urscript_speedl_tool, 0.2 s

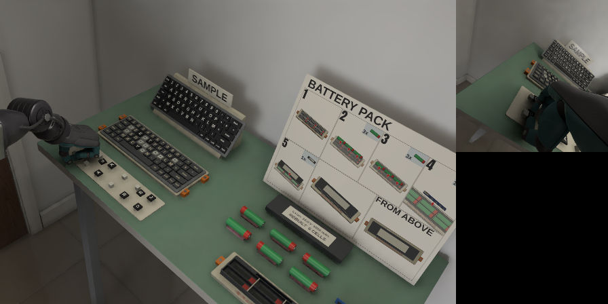R -269 824 832, -1 100 0, 71 1 71, 0, tips 17 34 104, 19 59 104, 6 36 86, -9 31 78, -18 32 70. Base. Camera 811, 8 67 74, 99 -12 0

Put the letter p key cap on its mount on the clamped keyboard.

speedl(in_tool([0.002, 0.001, -0.016, 0.00, 0.00, 0.00]), a=5)
rq_move(255)
set_thumb([0.005, 0.009, -0.004])
set_index([0.004, -0.004, -0.006])
set_middle([0.000, -0.005, -0.010])
set_ring([0.000, -0.005, -0.005])
set_little([0.005, 0.000, -0.010])
set_base([0.000, 0.000, 0.00])
